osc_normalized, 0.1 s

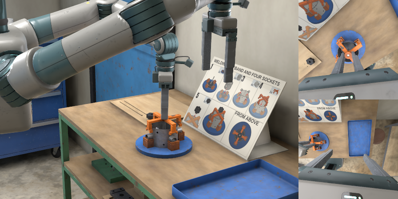R 642 -319 362, 0 0 -100, 0 -100 0, 128. L 605 -11 128, -1 0 -100, -35 -94 0, 29. Camera -34 -1571 751, 33 89 -32, 94 -35 0

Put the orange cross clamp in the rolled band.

[0.000, 0.000, 0.000, 0.000, 0.000, 0.000, -1.00, -0.001, -0.002, -0.015, 0.000, 0.000, 0.000, 1.00]
